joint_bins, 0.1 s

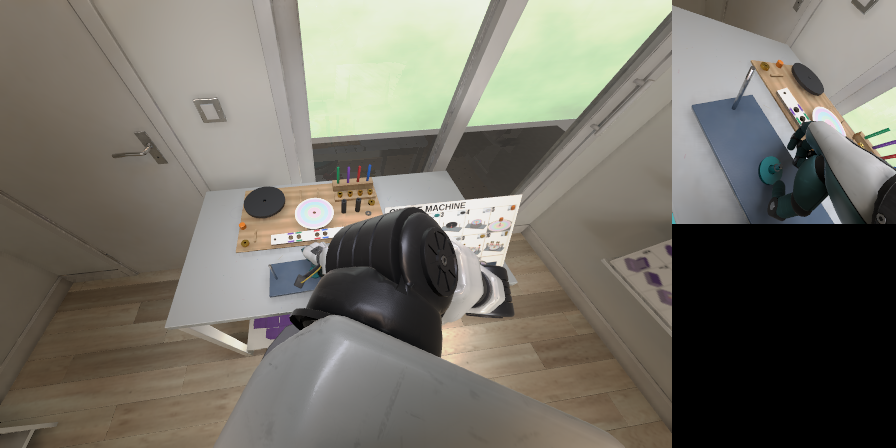R joints -45 26 124 -14 -53 59, 216 -355 851, 0 0 -100, 86 -50 0, 30, tips 16 15 107, 16 78 107, 6 43 74, -10 40 64, -21 39 59. Torso joints 455. Base. Head -67 53. Camera 17 -73 1549, 24 -55 -80, -92 -39 0

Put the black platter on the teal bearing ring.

128 128 128 128 128 128 80 128 128 128 128 128 128 128 128 128 128 128 129 128 128 128 128 128 128 128 128 128
